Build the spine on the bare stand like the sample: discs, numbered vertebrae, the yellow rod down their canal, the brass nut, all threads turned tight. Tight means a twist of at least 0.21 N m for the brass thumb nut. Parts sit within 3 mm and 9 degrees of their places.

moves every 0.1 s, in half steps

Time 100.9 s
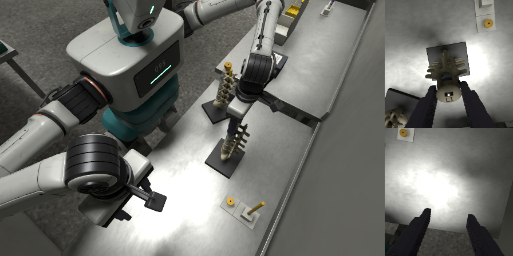C559 R472631273500600500444500417062e404592261 L543652340500600500442500419040e558572412

L500518500
L500508500
hold
hold
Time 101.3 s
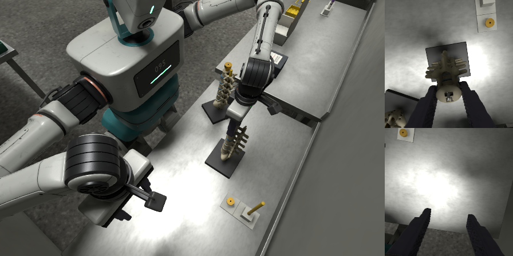C559 R472631273500600500444500417062e404592261 L543654340500600500442500418040e559573412

L500500500498500499516
hold
hold
hold
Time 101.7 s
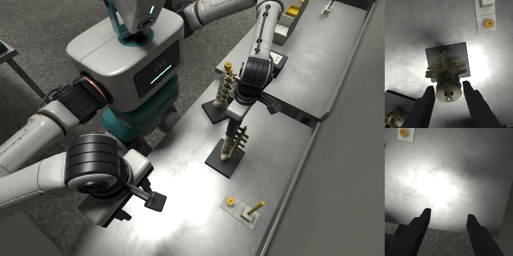C559 R472631273500600500444500417062e404592261 L543654340500600500442500419056e559573413

hold
hold
R513502500499490502481 L500486500
R535508503501472503500 L500460500e490482506
